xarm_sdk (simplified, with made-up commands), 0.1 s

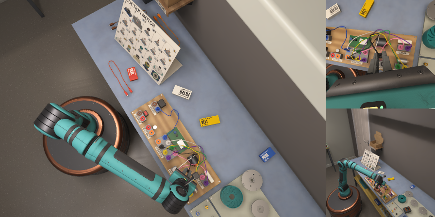R 204 -726 176, 50 -2 -86, -5 -100 0, 11. Base. Camera 184 -614 1268, 19 14 -97, 57 -82 -1
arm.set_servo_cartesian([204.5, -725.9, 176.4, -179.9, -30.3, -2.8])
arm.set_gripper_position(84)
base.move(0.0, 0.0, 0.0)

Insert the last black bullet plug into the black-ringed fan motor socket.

arm.set_servo_cartesian([169.7, -713.2, 133.8, -179.9, -36.9, -18.9])
arm.set_gripper_position(0)
